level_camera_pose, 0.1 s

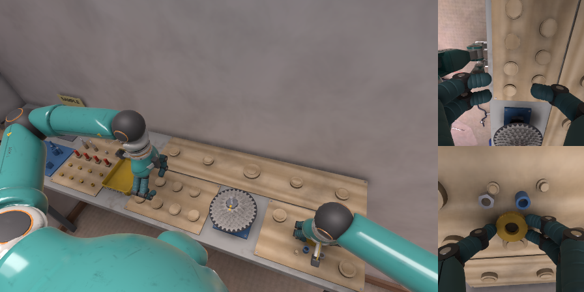R 192 727 285, 6 97 24, -93 -3 36, 37, tips 0 -27 145, 12 26 146, -12 26 146. L -245 610 413, -2 100 0, 37 1 93, 45, tips 0 32 130, 12 -30 131, -12 -31 131. Base. Camera 749, -8 74 66, 99 10 0
R548682321506597524407497536037t500500500i500500500m500500500 L439652353498600500537501593045t500500500i500500500m500500500 B500500500

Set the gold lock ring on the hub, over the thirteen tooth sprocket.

R548678321506597524407497536022t500506499i500495499m500495499 L439652353498600500537501593046t500501500i500499500
